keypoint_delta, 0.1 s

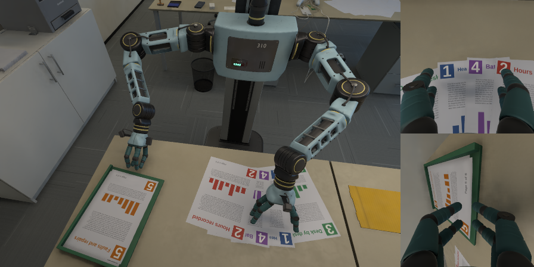R -277 742 457, -20 68 -70, 18 73 66, 17, tips 18 -17 131, 19 16 131, -19 16 131, -19 -16 131. L 229 723 230, -11 86 -50, -98 -2 19, 112, tips 19 67 131, 19 -67 131, -19 -67 130, -19 67 131. Base. Camera 790, -1 77 64, 100 2 0

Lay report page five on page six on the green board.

R472480463502517511506518522t500501500i500500499m500500499r500500500 L500500499500501501500501501t500500500i500500500m500500501r500500500
